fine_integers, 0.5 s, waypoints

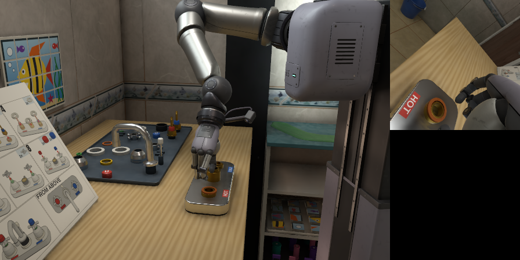R 331 84 63, 1 2 -100, 44 90 2, 22, tips 14 15 91, 14 63 92, 5 37 58, -8 36 50. Base. Camera 452 814 396, -12 -95 -29, -99 12 1
33134,8354,6284,6999,30555,364,2211,1394,1501,9108,1392,6279,9165,529,3665,5770,-829,3574,5014,0,0,0

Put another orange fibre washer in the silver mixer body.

37778,-11265,9349,9542,29886,215,2213,1393,1520,9011,1388,6266,9122,529,3661,6177,-825,3379,5524,-1,4,0
